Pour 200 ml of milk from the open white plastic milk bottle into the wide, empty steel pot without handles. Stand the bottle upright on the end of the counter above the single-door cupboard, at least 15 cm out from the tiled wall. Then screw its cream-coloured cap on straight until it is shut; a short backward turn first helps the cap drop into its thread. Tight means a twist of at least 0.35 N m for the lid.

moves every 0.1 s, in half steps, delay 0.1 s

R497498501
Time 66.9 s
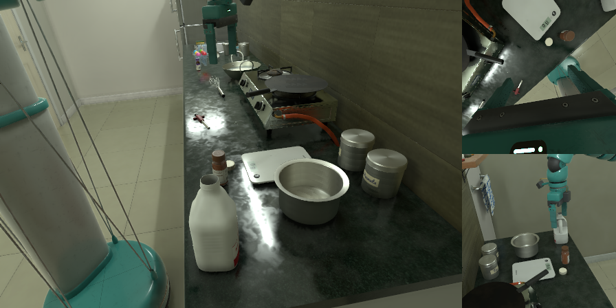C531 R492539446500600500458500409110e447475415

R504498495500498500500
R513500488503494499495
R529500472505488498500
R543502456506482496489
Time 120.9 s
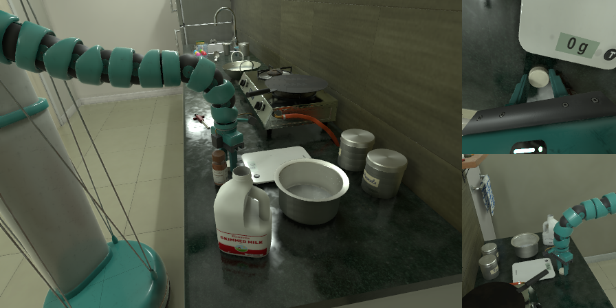C531 R491620430500600500557500418040e439537421

hold
hold
hold
hold
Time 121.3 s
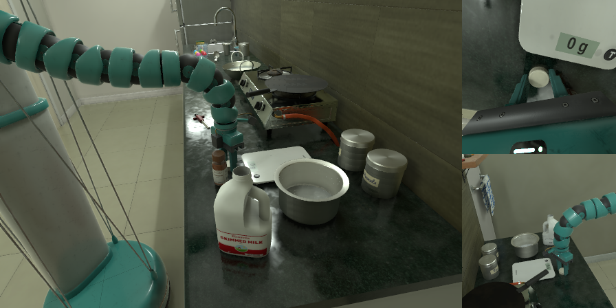C531 R491620430500600500557500418040e439537421

hold
hold
hold
hold
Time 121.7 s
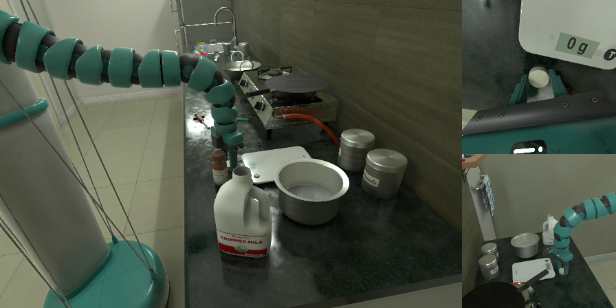C531 R491620430500600500557500418040e439537421

hold
hold
hold
hold
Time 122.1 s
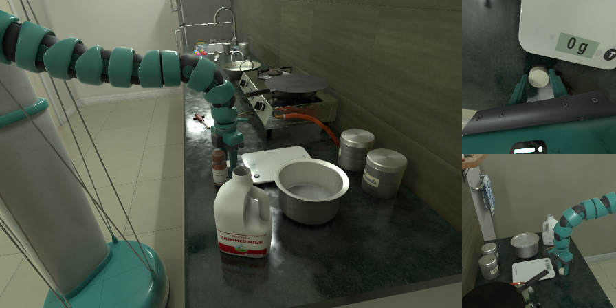C531 R491620430500600500557500418040e439537421

hold
hold
hold
hold
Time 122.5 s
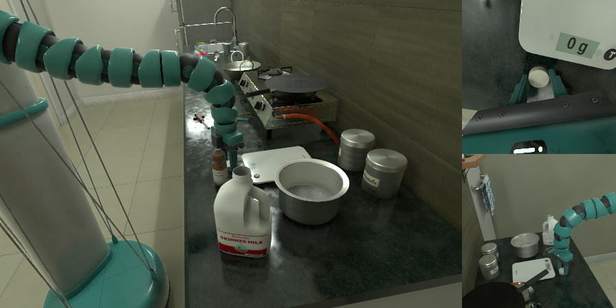C531 R491620430500600500557500418040e439537421

R497486501
R498470499500498500500
R505448491498492499500
R512438483496484499500
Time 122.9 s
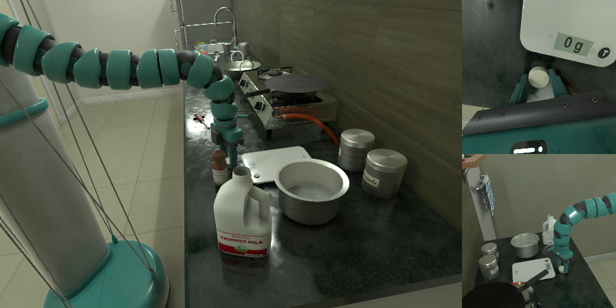C531 R491614429500600499559499419040e438537419

R527440471492476497500
R534454459491470497500
R541458451489466496500
R541460444486464497500
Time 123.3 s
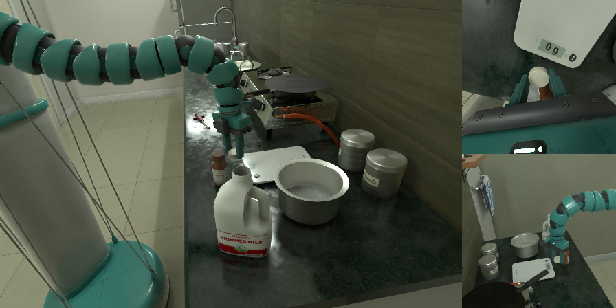C531 R497604423503600494572494431040e440532418

R543454439486464497500
R542444434488466498500
R538438429489466500500
R534434427490464503500
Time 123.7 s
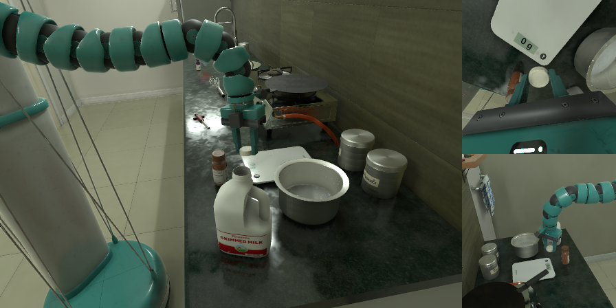C531 R506595409506599486587488452040e446524415

R527436431494464506500
R517442434495466509500e530434468
R511444440496466511500e529436466
R506446443498464512500e524440462
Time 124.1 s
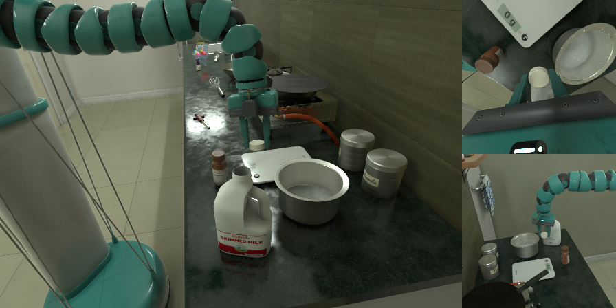C531 R511581395505599484597491477040e452512408

R499454442500464513500
R495456443502466511500
R490462444503466510500e510458459
R488466443505466510500e508450458
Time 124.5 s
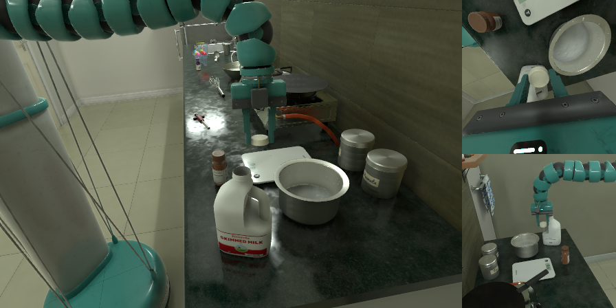C531 R511572382501599485600500503040e456502400

R483470445506464508500e505460457
R476476441508464507500e495482454
R475480438509466503500e490492452
R467490437509466503500e485482452
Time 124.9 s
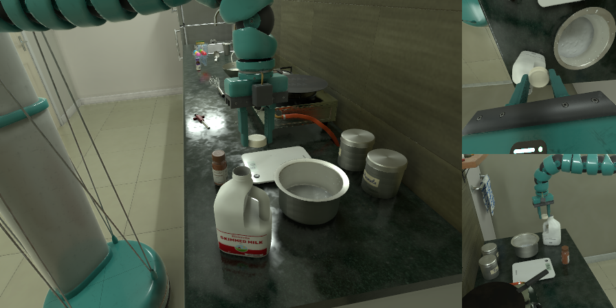C531 R508566370499600490596504529040e456495391

R469492444510468501500e486474457
R471496451511472500500
R477498464509480499500
R483496477504488499500
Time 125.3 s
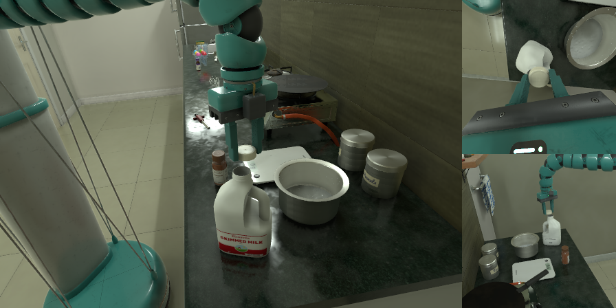C531 R501565357500600499587501550040e451491380

R490500492
R494500498500498500500
hold
hold
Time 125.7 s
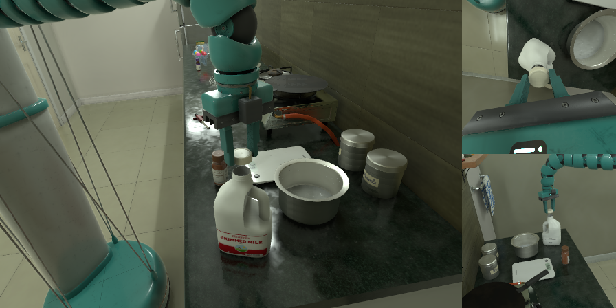C531 R500566356500600500585500552040e451491379

hold
hold
hold
hold
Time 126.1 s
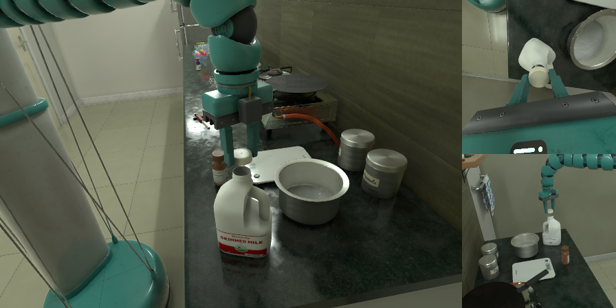C531 R500566356500600499585500552040e451491379

hold
hold
hold
hold
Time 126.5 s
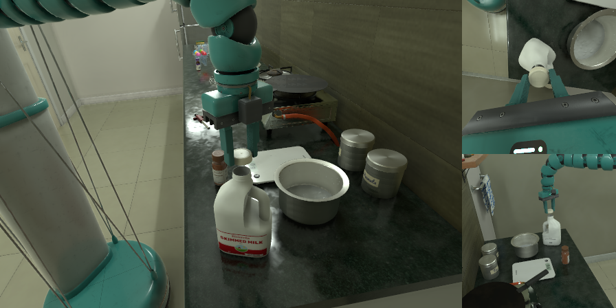C531 R500566356500600499585500552040e451491379

hold
hold
hold
hold
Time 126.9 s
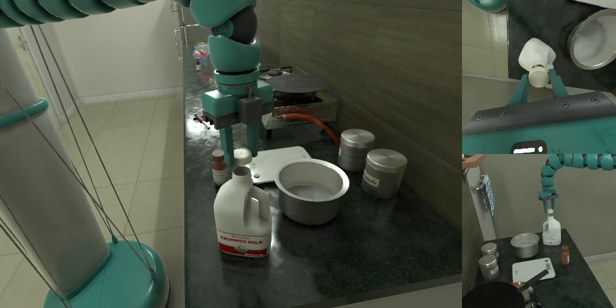C531 R500566356500600499585500552040e451491379

hold
hold
hold
hold
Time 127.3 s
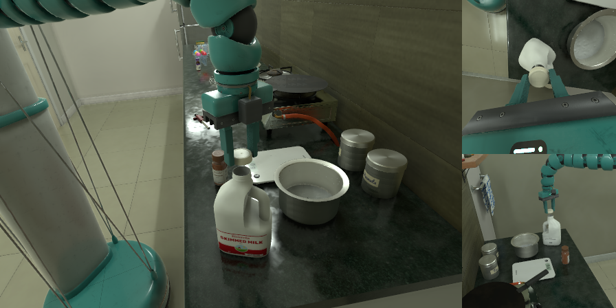C531 R500566356500600499585500552040e451491379

hold
hold
hold
hold
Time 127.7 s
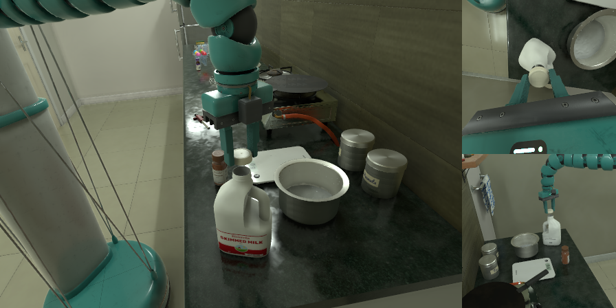C531 R500566356500600499585500552040e451491379

hold
hold
hold
hold
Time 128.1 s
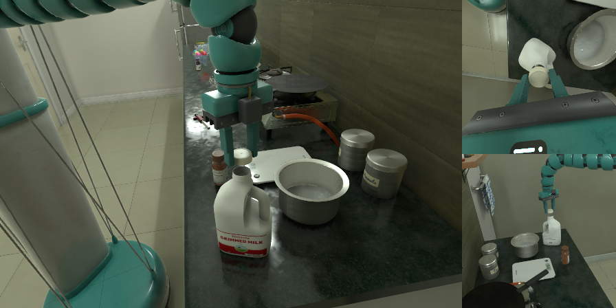C531 R500566356500600499585500552040e451491379

hold
hold
hold
hold
